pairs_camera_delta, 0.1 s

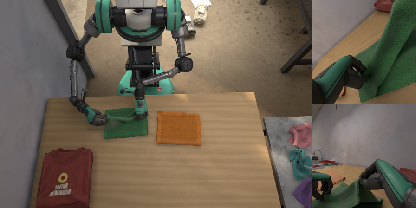R -290 90 1320, 85 35 40, 21 48 -85, 0, tips 16 40 125, 23 53 126, 4 51 126, -13 47 122, -27 49 109. L -107 70 1442, 0 46 89, -10 -88 46, 3, tips 16 -41 122, 21 -59 125, 4 -59 125, -13 -56 122, -28 -58 110. Base. Camera 2176, 0 -40 -92

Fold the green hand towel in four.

R: position x=+1 y=+3 z=-5 rotation rx=+0.5 ry=+0.0 rz=+0.0 thumb thumb_x=+0 thumb_y=+18 thumb_z=-6 index index_x=-2 index_y=-11 index_z=-4 middle middle_x=+0 middle_y=-5 middle_z=-3 ring ring_x=+0 ring_y=+0 ring_z=+0 | L: position x=+2 y=+2 z=-6 rotation rx=-6.0 ry=+0.6 rz=-0.3 grip=-3 thumb thumb_x=+0 thumb_y=-6 thumb_z=-2 index index_x=+0 index_y=+6 index_z=-2 middle middle_x=+0 middle_y=+2 middle_z=-1 ring ring_x=+0 ring_y=-1 ring_z=+0 little little_x=+0 little_y=+0 little_z=+0 | base forward=+0 left=+0 turn_left=+0.0
